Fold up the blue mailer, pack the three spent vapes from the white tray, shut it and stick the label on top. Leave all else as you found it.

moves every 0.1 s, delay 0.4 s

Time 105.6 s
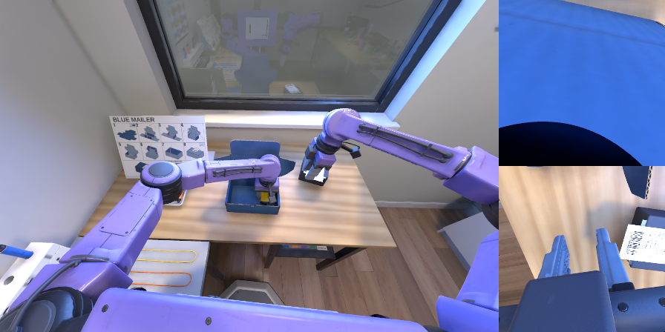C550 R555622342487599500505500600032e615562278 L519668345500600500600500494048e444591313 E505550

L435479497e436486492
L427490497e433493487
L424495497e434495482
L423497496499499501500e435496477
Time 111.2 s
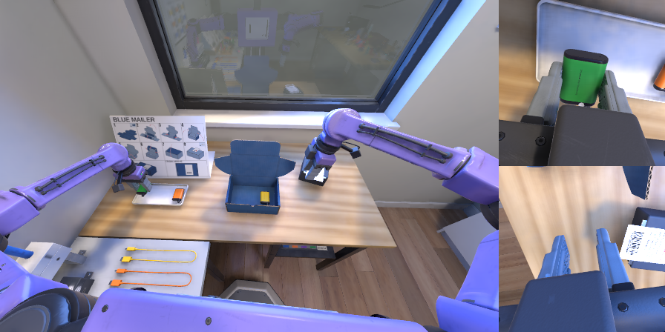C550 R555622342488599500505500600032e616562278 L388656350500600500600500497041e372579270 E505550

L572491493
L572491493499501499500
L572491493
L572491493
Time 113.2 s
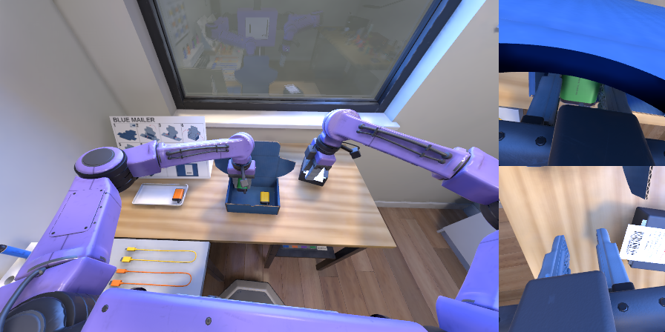C550 R555622342488599500505500600032e616562278 L497645345499600499600500494041e418577312 E505550

L499546500e505525496
L499528500
hold
hold
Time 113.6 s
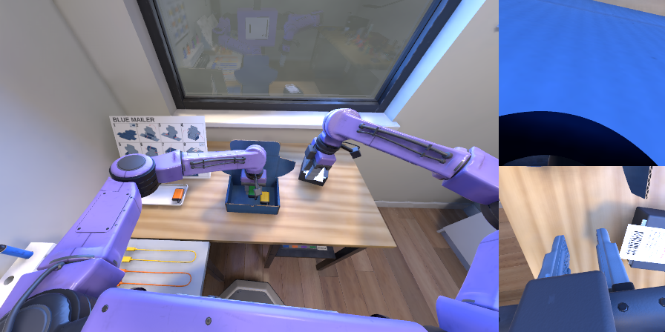C550 R555622342488599500505500600032e616562278 L505661345500600499600500494041e430585313 E505550

hold
hold
hold
L499500500500500500510
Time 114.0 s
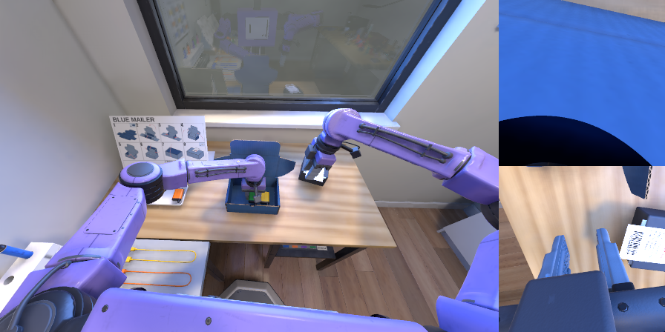C550 R555622342488599500505500600032e616562278 L505670345500600500600500494041e432591313 E505550

L499500500500500500507
hold
L500500500
L500496500
L500478500
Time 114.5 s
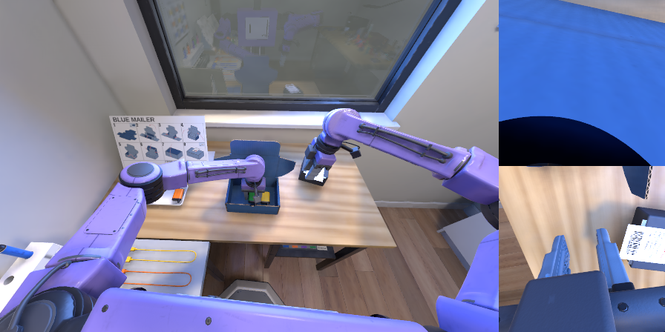C550 R555622342488599500505500600032e616562278 L505670345500600500600500494051e432591313 E505550

L500456500e492477503
L496438500e486468503
L490433499e481467501
L472444498e469471497
L454461496e456478491
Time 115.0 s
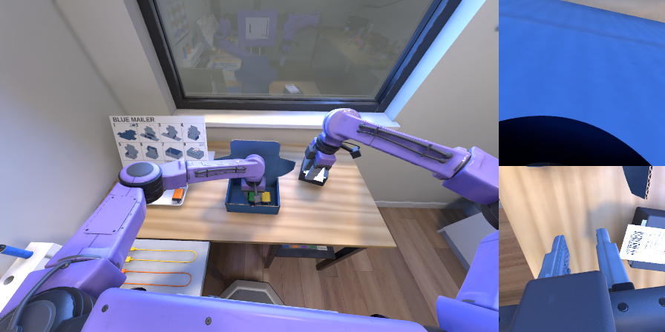C550 R555622342488599500505500600032e616562278 L505669345500600500600500494048e431591313 E505550

L438478495500499501500e444485484
L429489494500499501506e440493478
L426494494e438495472
L426497494499499500500e441498468
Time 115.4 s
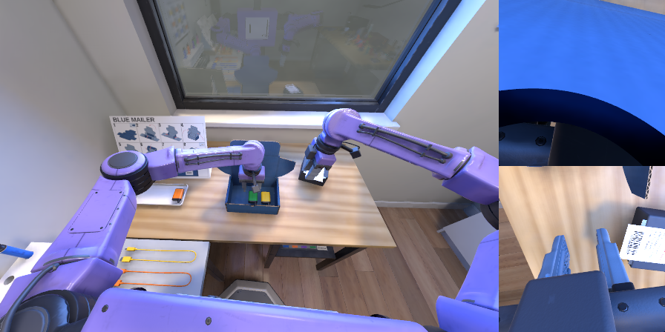C550 R555622342487599500505500600032e615562278 L503651345501600500600499494048e426581313 E505550

L426498495499499500500e445499465
L426500497499498500500e450500463
L425503500e454501461
L425506504e460501462
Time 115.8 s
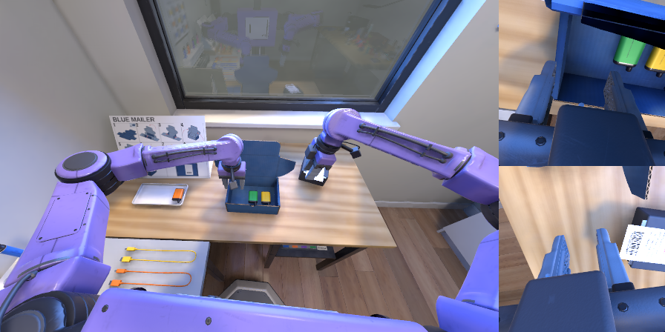C550 R555622342487599500505500600032e616562278 L483645344500600501600500495054e408577308 E505550

L425509507499499501500e466504463
L427510509
L427510510500499501500
L429513511500499501500
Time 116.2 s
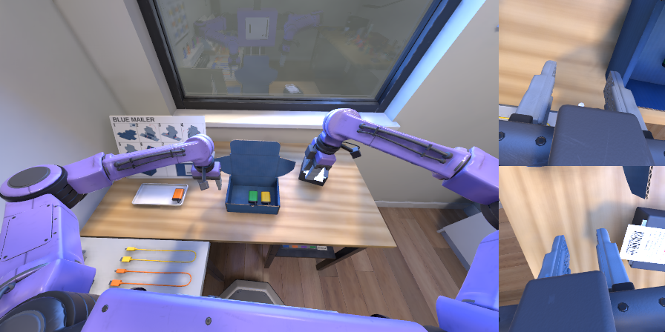C550 R555622342487599500505500600032e616562278 L461644343501600500600499496054e391577296 E505550

L436522509
L447530508500499501500
L465527505
L481517503
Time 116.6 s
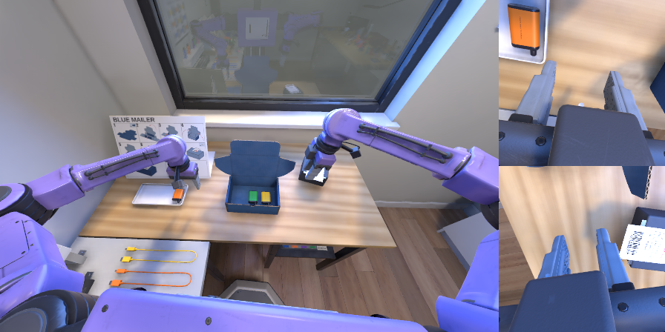C550 R555622342487599500505500600032e616562278 L438648346501600500600499497054e381578285 E505550

hold
hold
hold
hold
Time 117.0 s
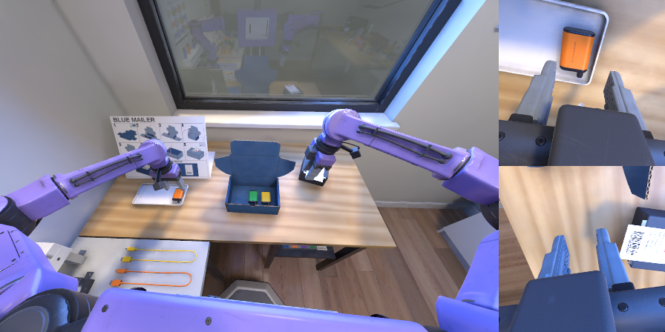C550 R555622342488599500505500600032e616563278 L420655349500600500600500498054e378579280 E505550

L499517500500500500504e501509500
L498531499e503513503
L497537499e503512503
L497529500
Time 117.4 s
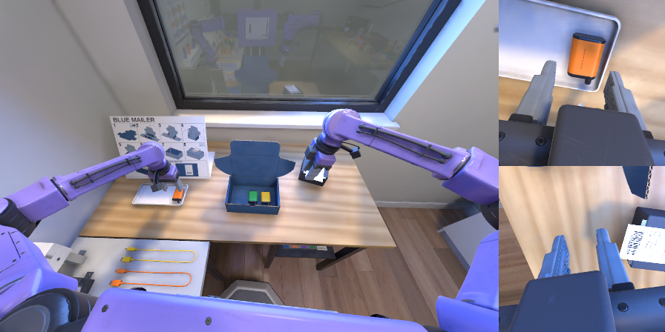C550 R555622342487599500505500600032e616563278 L418657349500600500600500498054e377580279 E505550

L495517500
L494509500
L494508499
L496510499
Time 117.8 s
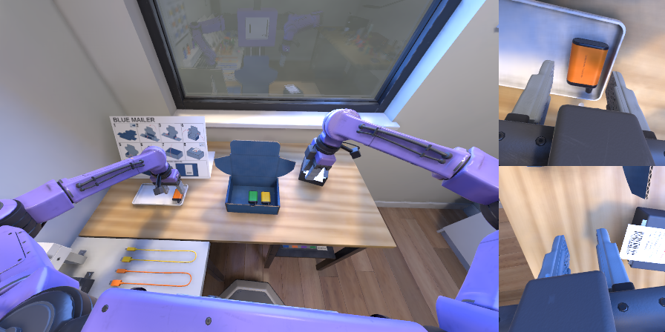C550 R555622342488599500505500600032e616562278 L418664349500600500600500498058e378582280 E505550

L498509500
hold
hold
L500500500500500500479
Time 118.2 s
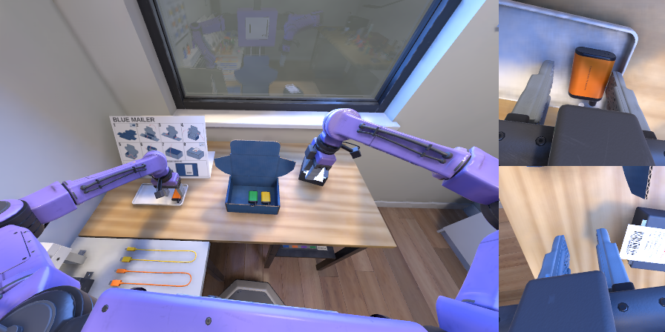C550 R555622342487599500505500600032e616562278 L416668349500600500600500498058e378583280 E505550

hold
hold
hold
hold
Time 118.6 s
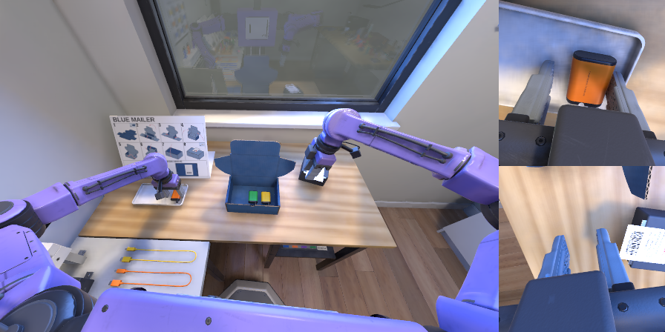C550 R555622342488599500505500600032e616562278 L416670349500600500600500498058e379584281 E505550

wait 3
L501479500
L503459499
L515445498
L530446495500501500500
L548457493e505493509
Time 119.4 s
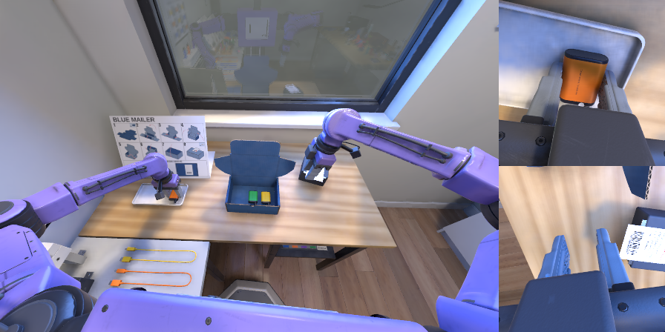C550 R555622342488599500505500600032e616562278 L416670349500600500600500498041e379584281 E505550

L560469491500502500500
L567479490
L569483490
L569485490499501500500
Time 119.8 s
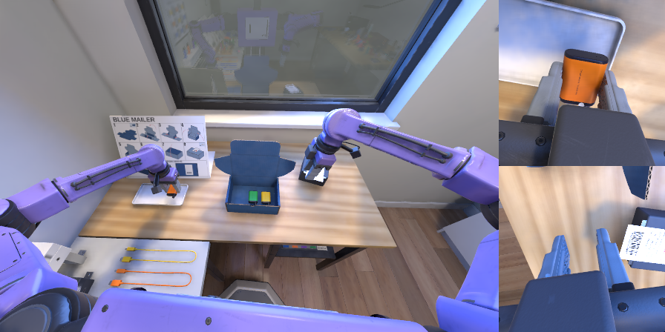C550 R555622342488599500505500600032e616562278 L419657349500600500600500498041e377580279 E505550

L570486491e529496534
L570488494500502500500e533498535
L571491497e538498536
L571493502500502499500e545499537
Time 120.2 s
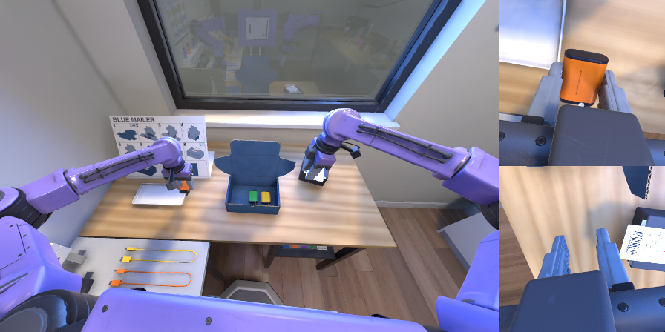C550 R555622342488599500505500600032e616562278 L438649346500600500600500497041e381578285 E505550

L571496505e550500536
L571500507500501499500e554500534
L568507508e554504529
L556524507e548513522
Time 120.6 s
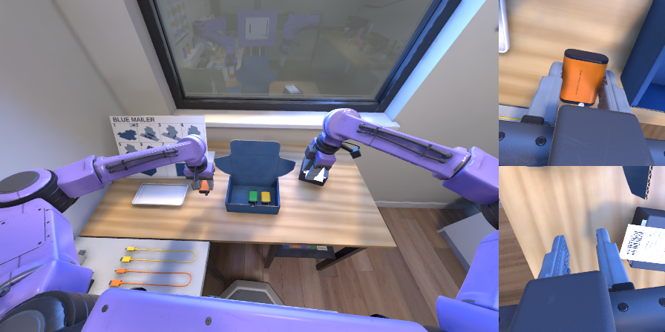C550 R555622342488599500505500600032e616562278 L459645343499600500600501495041e391577296 E505550

L541541505e538523514
L524557503e525531506
L511564501e516533501
L503558501e509529498
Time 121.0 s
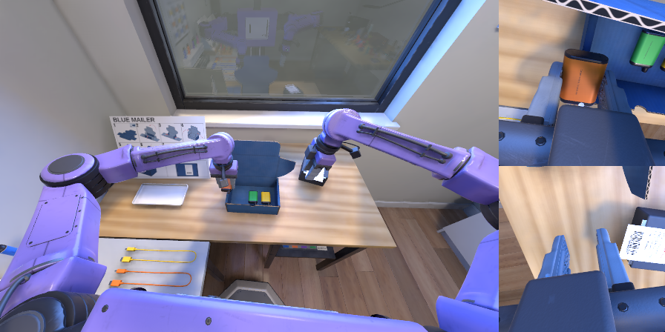C550 R555622342488599500505500600032e616562278 L481644345499600499600500494041e408577307 E505550

L499545500e507524498
L499528500
hold
L499505500
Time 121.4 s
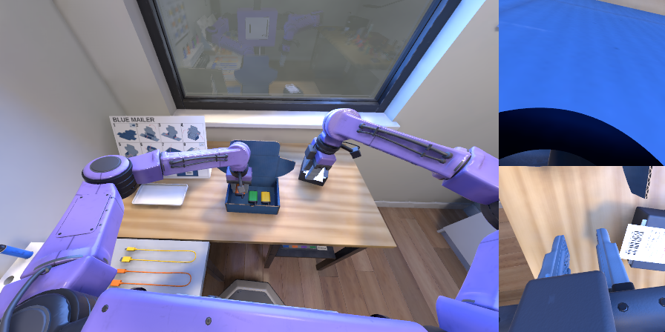C550 R555622342488599500505500600032e615562278 L492659346500600499600500494041e418585311 E505550

hold
hold
hold
L499500500500500500510
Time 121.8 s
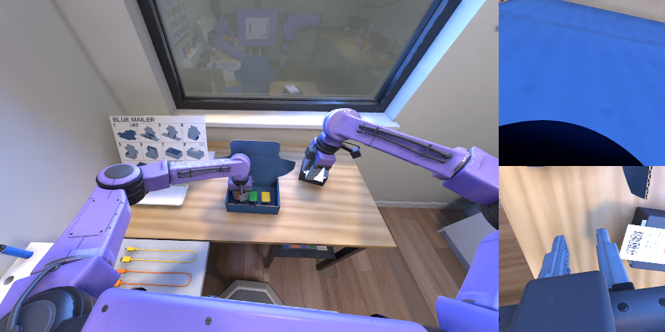C550 R555622342488599500505500600032e616562278 L492670346500600500600500494041e420591310 E505550

L499500500500500500507
L500496500
L500478500
L500456500500501500500e493478502
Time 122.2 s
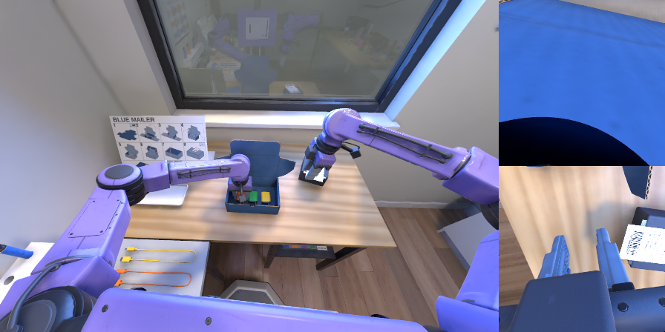C550 R555622342488599500505500600032e616562278 L492670346500600500600500494046e420591310 E505550

L499440500500502500500e490469502
L499436499500505500500e490470501
L496444500501511499500e489476499
L494455500501518499500
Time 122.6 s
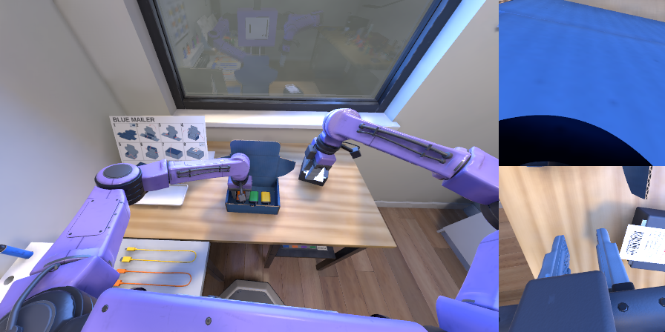C550 R555622342488599500505500600032e616562278 L492668346500600500600500494048e420590310 E505550

L490464500501523498500
L487469500501525498500
L484471500501526498500
L481473501501526498500e479494491
